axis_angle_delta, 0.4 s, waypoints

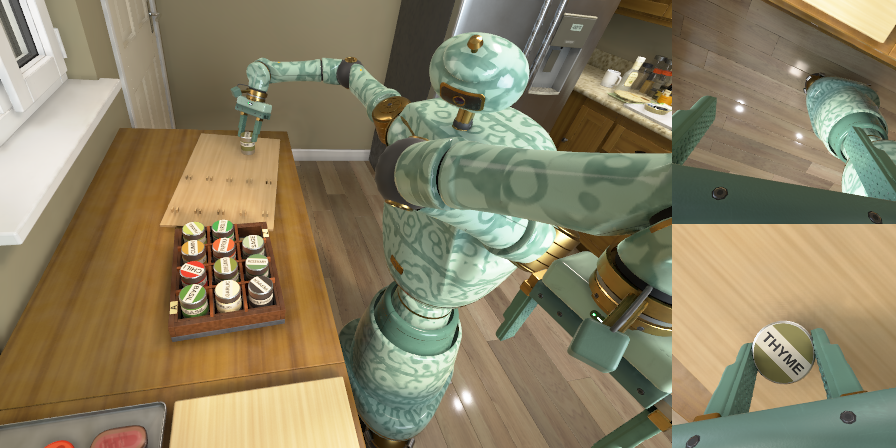R 400 -629 70, 29 23 -93, 62 -78 0, 46. L 348 451 338, 0 0 -100, 0 -100 0, 110. Base. Camera 651 509 649, -39 -68 -63, -91 40 13

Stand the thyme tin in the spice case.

right position: 0.6 2.4 6.9; rotation: -0.26 -0.95 -0.18 0.2; gripper: 3.6
left position: 0.0 0.0 0.0
base: 0.0 0.0 0.0
